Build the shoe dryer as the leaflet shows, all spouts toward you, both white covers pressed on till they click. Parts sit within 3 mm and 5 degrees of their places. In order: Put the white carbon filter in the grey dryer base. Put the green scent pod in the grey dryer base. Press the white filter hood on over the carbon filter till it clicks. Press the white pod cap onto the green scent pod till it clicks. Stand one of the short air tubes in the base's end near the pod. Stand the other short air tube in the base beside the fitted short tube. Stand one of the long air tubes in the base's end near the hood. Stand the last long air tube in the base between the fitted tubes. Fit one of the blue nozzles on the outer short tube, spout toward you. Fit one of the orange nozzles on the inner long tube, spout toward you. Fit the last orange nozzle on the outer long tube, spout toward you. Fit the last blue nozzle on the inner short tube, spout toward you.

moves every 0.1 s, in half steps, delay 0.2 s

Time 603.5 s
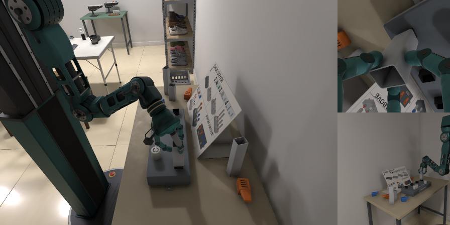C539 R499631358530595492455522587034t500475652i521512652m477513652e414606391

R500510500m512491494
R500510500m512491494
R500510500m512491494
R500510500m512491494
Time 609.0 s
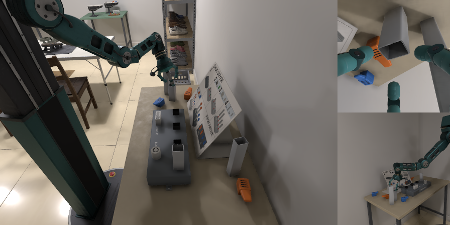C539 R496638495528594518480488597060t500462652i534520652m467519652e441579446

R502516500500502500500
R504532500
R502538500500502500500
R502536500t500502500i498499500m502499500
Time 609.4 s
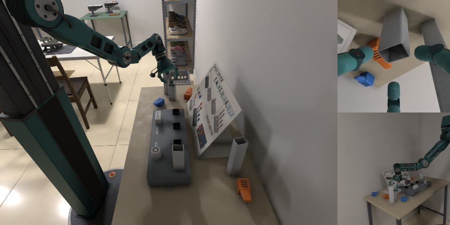C539 R496642494528594518481488597060t500462652i534520652m467519652e442578446

R500532500t500504500i496498500m504498500
R500528500
R500520500t500504500i496498500m504498500
R500512500t500504500i496498500m504498500
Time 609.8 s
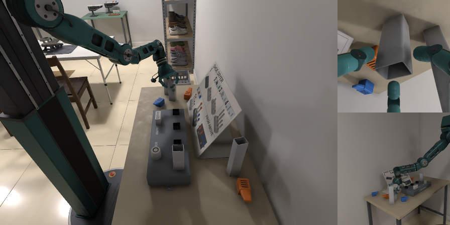C539 R496649495528594517482487597054t500465652i531518652m470518652e443576448

Ri496498500m504498500
Rt500504500i496498500m504498500
R500500500t500504500i496498500m504498500
Ri496498500m504498500
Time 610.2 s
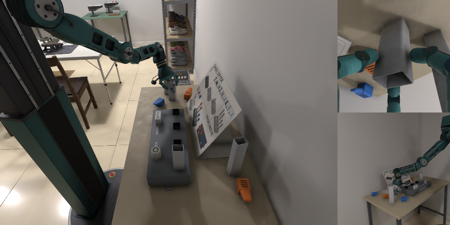C539 R496651495528594518481487597044t500469652i527515652m474515652e443575448

Rt500504500i496498500m504498500
Rt500501500i498499499m503498499
R500496500t500505498i493496497m508495497
R500474500500498500500t500509497i488493495m513492494
R500446500498492500500t500510496i488493495
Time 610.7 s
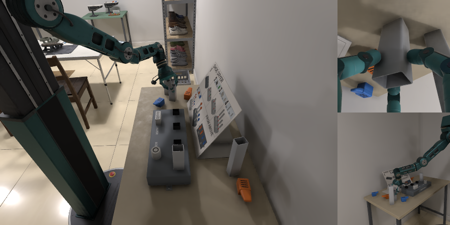C539 R496651495528594518481487597039t500472652i524514652m476514653e443575448

R502420498498482498500
R504408492498476498500i490494496
R515420465500478496500
R530442435502482492500m511493495
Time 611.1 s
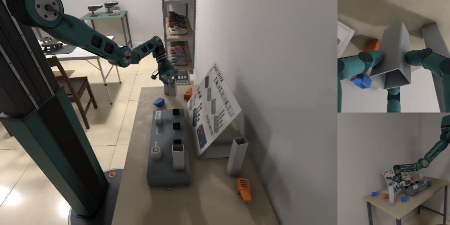C539 R497637495527594519472488595035t500473652i522513651m478513652e441581444

R539470413504488488500
R542488403507494486500
R538496399505496486500
R532496397503498486500
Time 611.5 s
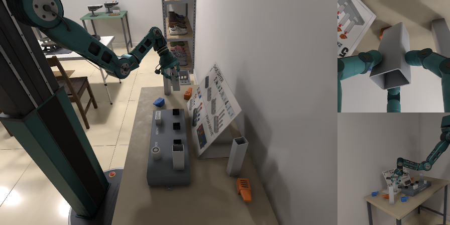C539 R504627480530592525460489591035t500473652i522513651m478513652e439591430

R526496397501498486500i491494496m510493495
R522496397501498486500i491494496m510493495
R518498395496498490500i491494496m510492495
R512496394494498494500i491494496m510492496
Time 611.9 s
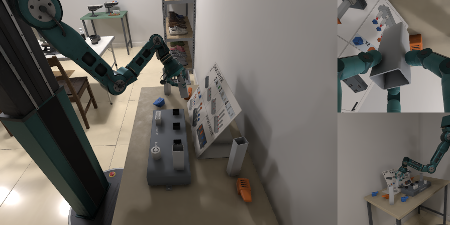C539 R511626457539588528457491590035t500473652i522513651m478513651e434599415

R506496396492498498500i491494496m510492496
R500496396490498502500i491493496m510492496
R496494394490498508500i491493496m510492495
R490494396490496514500i491493496m510492495
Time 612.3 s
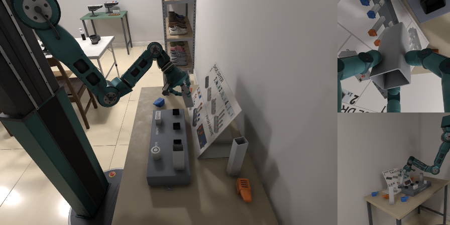C539 R513625434541588525455496589035t500473652i522513651m478513652e429603404

R484496395489496518500i491493496m510492495
R480496397489496520500i491493496m510492495
R472494399493494520500i492493496m510492495
R468494403495494520500i492493496m509491495
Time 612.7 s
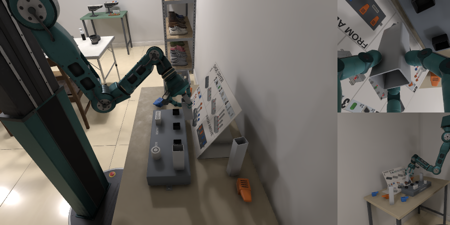C539 R510624410531593519453498588035t500473652i522513651m478513652e429603398

R467500417497494514500i492493496m509491495
R468506433500494508500i492493496m509491495
R476516455500494504500i492493496m509491495
R487522476500496502500i492493496m509491495
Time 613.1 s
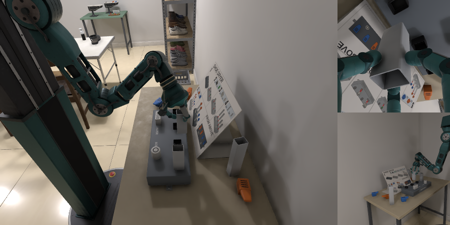C539 R503624390518597518449493586035t500473652i522513651m478513651e428604393

R494516492i492493496m509491495
R498506498i492493496m509491495
Ri492493496m509491495
Ri492492496m509491496
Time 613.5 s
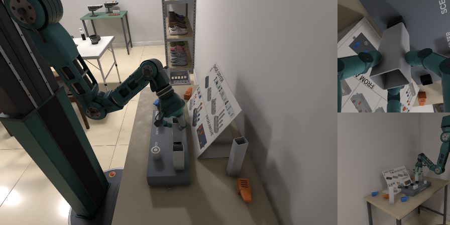C539 R500627386516597519447492584035t500473652i522513651m478513651e425605392

Rt500510496i492492496m509491496
R500504502498502500500i492492496m509491496
R498508504494504498500i492492496m509490495
R496510504494504498500i492493496m509490495
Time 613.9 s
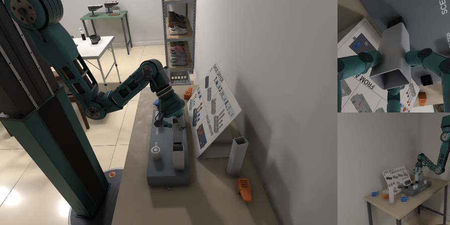C539 R500627385517597519447493585035t500473651i522513651m478513651e425605392

R498510502496502498500i492493496m509490495
R500510500i492493496m509490495
R500510498i493493496m509490495
R500510500i493493496m509490495
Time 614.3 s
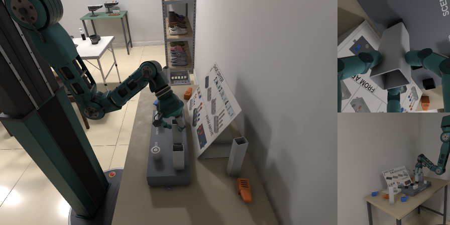C539 R500630386518597515449497586035t500473651i522513651m478513651e422605392

R500510500i493493496m509490495
R500510500i493493496m508490495
R498510500i493493497m508490496
R500510500i493493497m508490496
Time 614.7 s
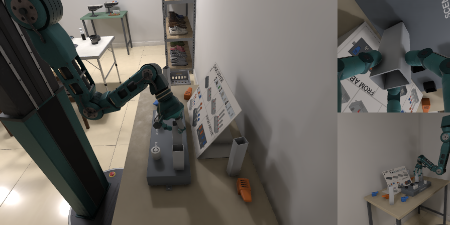C539 R500632386518597515449497586035t500473651i522513651m478513651e421605392

R500510500i493493497m508490496
R500510500t500510496i493493497m508490496
R500510500i493493497m508490496
R500510500i493493497m508490496
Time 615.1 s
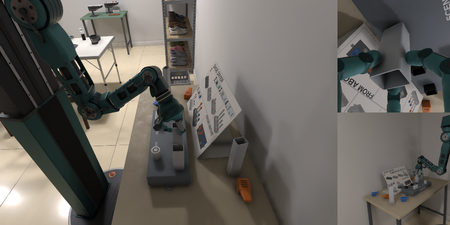C539 R499634386518597515449497586035t500473651i522513651m478513651e420605392

R500508500i493493497m508490496
Ri493493497m508490496
Ri493493497m508490496
Ri493493497m508490496
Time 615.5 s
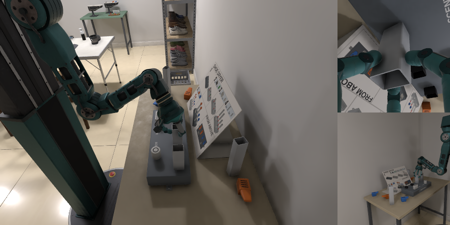C539 R499636386518597515449497586035t500473651i522513651m478513651e419605392

Ri494493497m509491496
Rt500505498i497497498m504495498
Rt500499500i500500501m500500501
Ri501500500m499501500
Rt500499500i501501500m499501500
Rt500498500i502501500m498501500
Rt500497500i503502500m497502500
Rt500493500i506504500m494503500
Rt500495500
